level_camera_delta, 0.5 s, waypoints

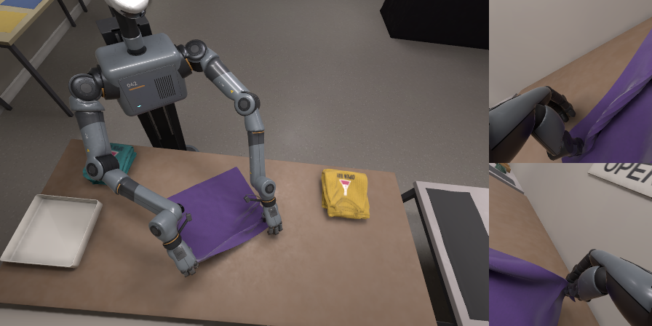R -125 969 91, 13 97 -19, 56 -23 -80, 0, tips 16 43 124, 24 53 126, 6 50 126, -13 48 121. L 190 1065 268, 3 99 -12, -42 12 90, 40, tips 17 -15 123, 26 -71 125, 6 -71 124, -15 -71 121. Base. Camera 1085, 6 87 49, 100 -7 0

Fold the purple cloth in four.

R501500499t504531485i498481491m500489494r499500500 L504506496507500502519t500510500i500492500m500492500r500492500 B500500500
